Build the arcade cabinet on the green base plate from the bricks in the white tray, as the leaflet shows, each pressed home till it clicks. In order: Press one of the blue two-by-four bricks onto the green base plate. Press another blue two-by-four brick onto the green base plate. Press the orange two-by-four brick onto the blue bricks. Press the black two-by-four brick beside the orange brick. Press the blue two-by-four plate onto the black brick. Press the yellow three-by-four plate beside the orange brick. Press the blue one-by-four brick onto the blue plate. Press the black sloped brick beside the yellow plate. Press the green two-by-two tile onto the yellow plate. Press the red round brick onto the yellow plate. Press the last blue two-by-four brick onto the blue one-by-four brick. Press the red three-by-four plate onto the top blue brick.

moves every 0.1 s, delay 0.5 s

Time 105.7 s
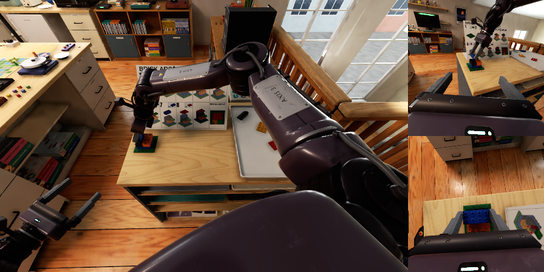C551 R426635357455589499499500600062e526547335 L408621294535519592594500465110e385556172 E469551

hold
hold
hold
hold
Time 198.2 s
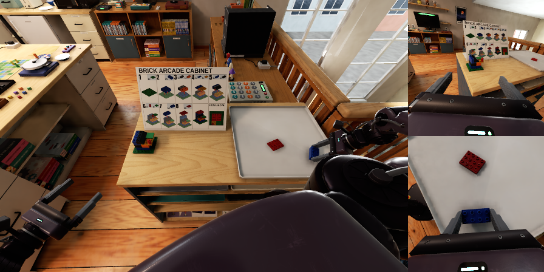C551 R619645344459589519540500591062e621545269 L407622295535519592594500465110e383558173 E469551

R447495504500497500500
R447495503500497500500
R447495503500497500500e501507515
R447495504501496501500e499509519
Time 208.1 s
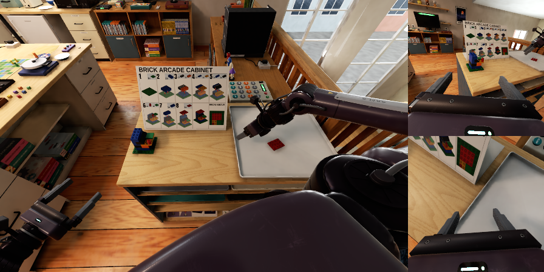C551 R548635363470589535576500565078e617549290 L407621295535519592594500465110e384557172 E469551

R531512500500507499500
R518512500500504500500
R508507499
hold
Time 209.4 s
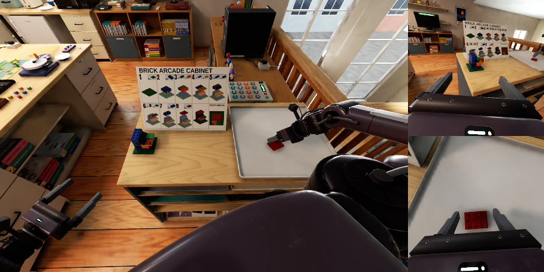C551 R584644364480589541590500544078e621546274 L407622295535519592594500465110e383558173 E469551

R500499499
R500499499500500500460
R500499499500500500460
R500499499500500500460
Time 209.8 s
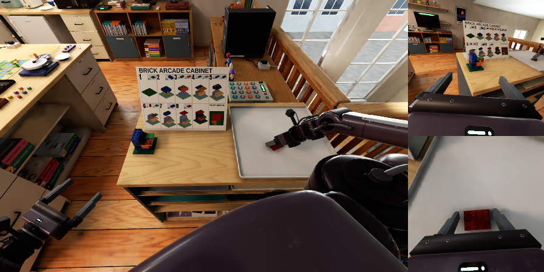C551 R583651363480589541590500544078e621547277 L407622295535519592594500465110e383558173 E469551

R500499499500500500460
R500499499500500500490
R500499499500500500490
R500499499500500500490
hold
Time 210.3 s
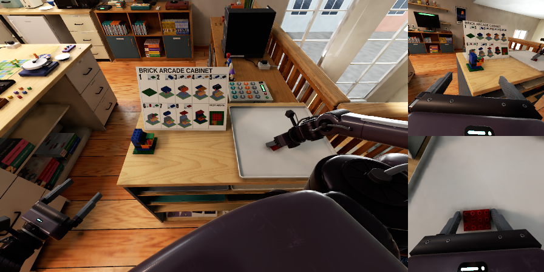C551 R584652363480589541590500544064e621547277 L407622295535519592594500465110e383558173 E469551

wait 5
R498500498
hold
hold
hold
R500487499e501503493
R497474499500498500500
R483469498500495500500
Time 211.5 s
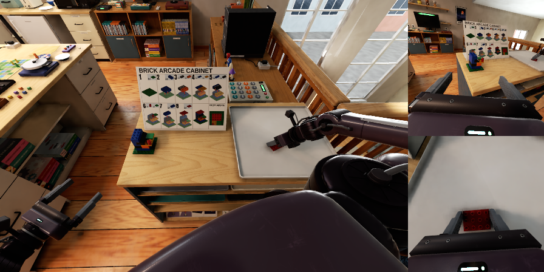C551 R583652363480589540590500544062e621547277 L407622295535519592594500465110e383558173 E469551

R468470498500492500500
R456477499500490500500
R450485499500490500500
R447490499500490500500
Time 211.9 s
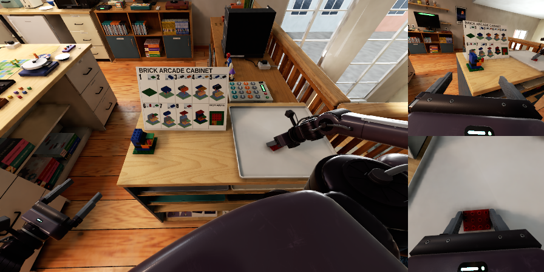C551 R583649363480589540590500544062e621547275 L407622295535519592594500465110e383558173 E469551

R447492499500490500500e494510530
R447493498500490500500
R447493498500489500500
R447494497500489500500
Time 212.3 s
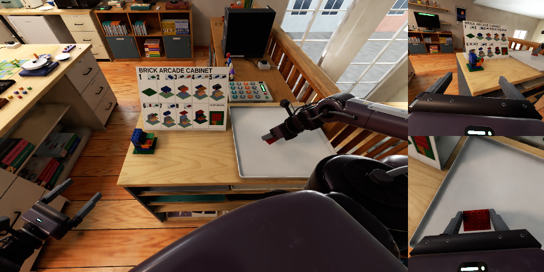C551 R570637363475589538584500554062e621546276 L407622295535519592594500465110e383558173 E469551

R447493498500490501500
R447493498500490501500
R447493498501490500500
R448493498501490500500
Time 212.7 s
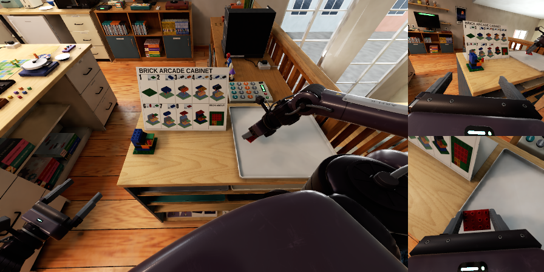C551 R547634362470589534575500566062e618550288 L407622295535519592594500465110e383558173 E469551

R447493498500490500500
R447493498500489500500
R447493498500490500500e462500534
R448493497500490500500
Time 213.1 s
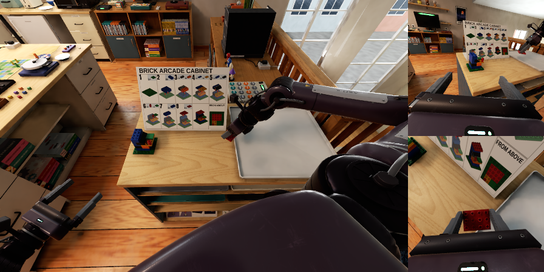C551 R523631361465589528563500578062e610552304 L407622295535519592594500465110e384558173 E469551

R448492498500490501500
R448493498500490501500
R448493498501489500500
R449493497501489500500
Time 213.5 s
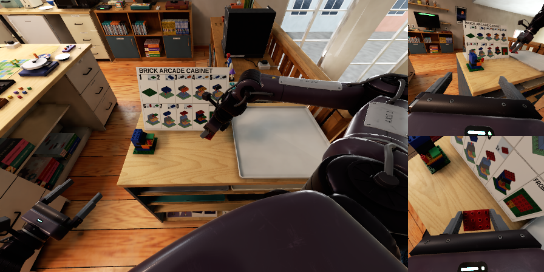C551 R499629360461589523550500587062e596555321 L407622294535519592594500465110e384558173 E469551

R448493497500490501500
R449493498500490501500e450495510
R449493498500490500500
R449494498500490500500
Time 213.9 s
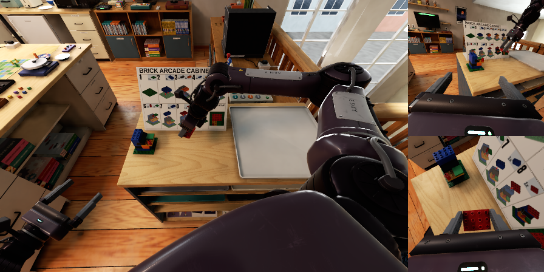C551 R476626359458589516536500593062e577554332 L407623294535519592594500465110e384558172 E469551

R450497497500490500500
R456501498501491501500
R464506498501493501500
R479511499500496501500
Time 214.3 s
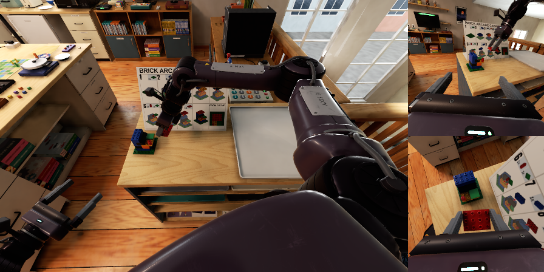C551 R452624358456589509520500598062e556553338 L407623294535519592594500465110e384558172 E469551

R493513500500498501500
R501509500
hold
hold
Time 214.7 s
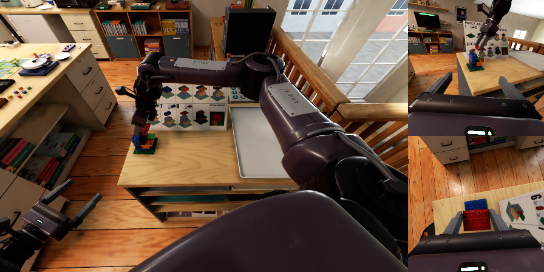C551 R430623357455589502505500600062e534552337 L407623294535519592594500465110e385558172 E469551

hold
hold
hold
hold
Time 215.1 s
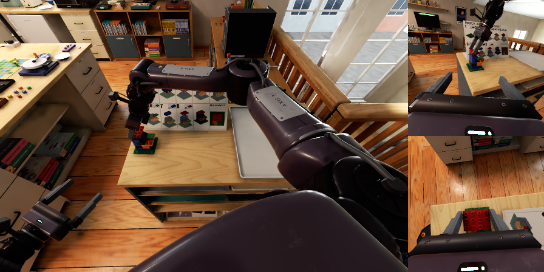C551 R424628357454589500500500600062e527554335 L408623294535519592594500465110e385557172 E469551

R503499500
hold
hold
hold
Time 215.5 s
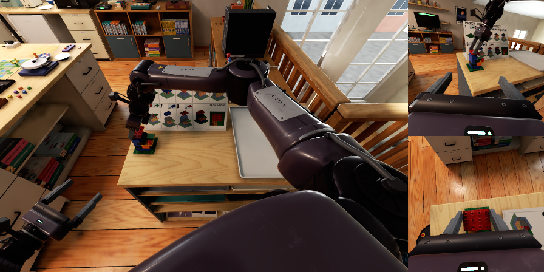C551 R424628357454589500500500600062e527554335 L407623294535519592594500465110e385557172 E469551

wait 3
R503501499500499499500
R504502499
R503502500
R502502500
R502502499
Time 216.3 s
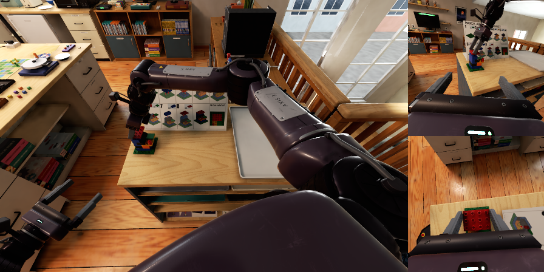C551 R424628357454589500500500600062e527554335 L407622294535519592594500465110e385558172 E469551

R502503499
R502506500
R503511500500500499500
R504516500500500498500
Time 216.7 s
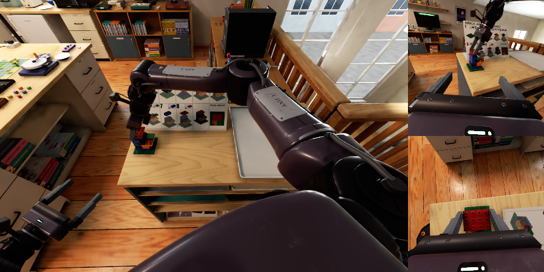C551 R425629357455589500499500600062e527554335 L407623294535519592594500465110e385558172 E469551

R505520500500500497500
R505519500
R505516499499500497500
hold
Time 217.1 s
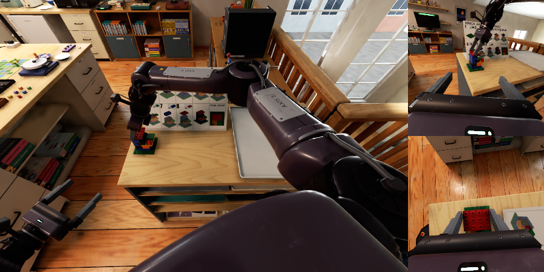C551 R425630357455589500500500600062e527555336 L407622294535519592594500465110e384558173 E469551

hold
hold
R504508499500500498500
R502501499500500499511
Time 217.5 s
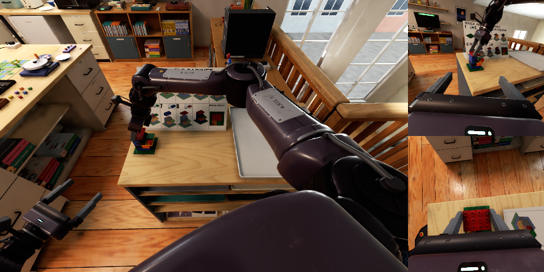C551 R424631358455589500499500600063e526556336 L407623295535519592594500465110e384558174 E469551

R502500499
hold
R503500499500500500500
hold
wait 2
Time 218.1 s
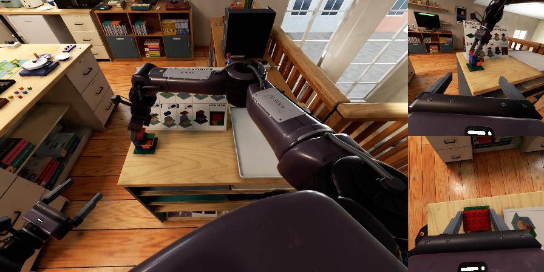C551 R425631357455589500500500600062e527556336 L407623295535519592594500465110e384558173 E469551

R501499499
hold
hold
hold
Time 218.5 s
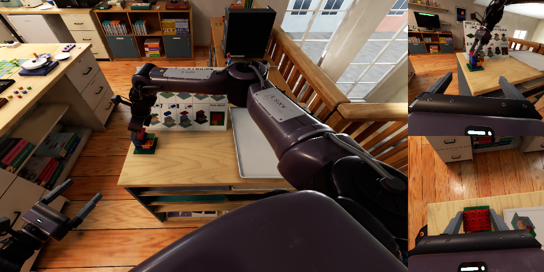C551 R425631357455589500500500600062e527556335 L407622294535519592594500465110e385557172 E469551

R502489499
R503478498500501501536
R510472493500502502500
R517471486500504504500
R525473482501505504500
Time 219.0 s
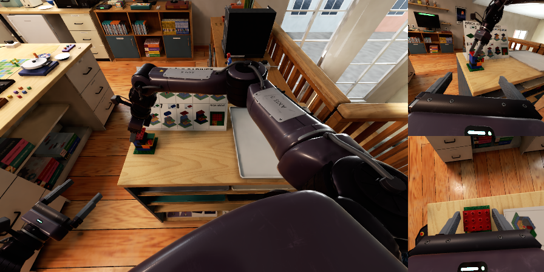C551 R425631357455589500500500600073e527555335 L407622294535519592594500465110e385557172 E469551

R529476478500505504500
R527480478500505504500
R524485481500504504500
R520490484500503503500
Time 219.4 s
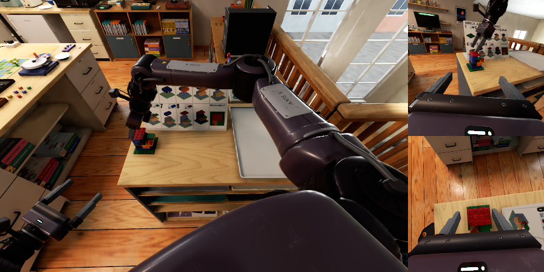C551 R428622355454589501502500600074e531552336 L408623294535519592594500465110e385557172 E469551

R515493488
R508496494500501501500
R503498498
hold
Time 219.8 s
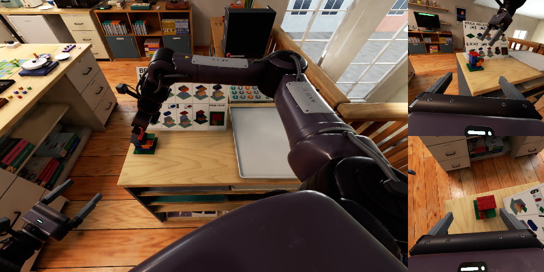C551 R439612346448585506510499600109e547551339 L407622294535519592594500465110e384558172 E469551

hold
hold
hold
hold
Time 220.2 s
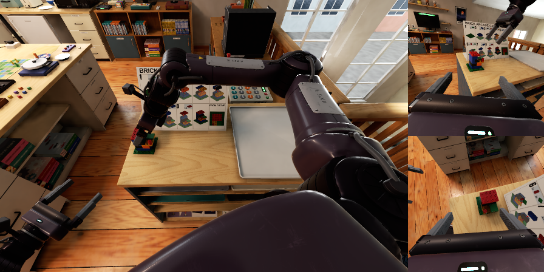C551 R444609342446584507513499599109e556551338 L407622294535519592594500465110e384558172 E469551

hold
hold
hold
hold
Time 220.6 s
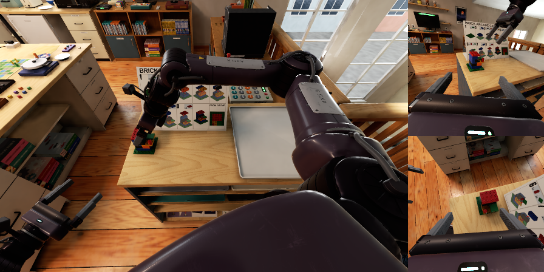C551 R444609342446584507513500599109e556551338 L407622294535519592594500465110e384558172 E469551

hold
hold
hold
hold
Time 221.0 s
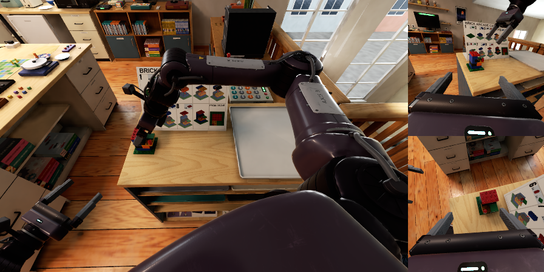C551 R444609342446584507513499599109e556551338 L407622294535519592594500465110e384558172 E469551

done
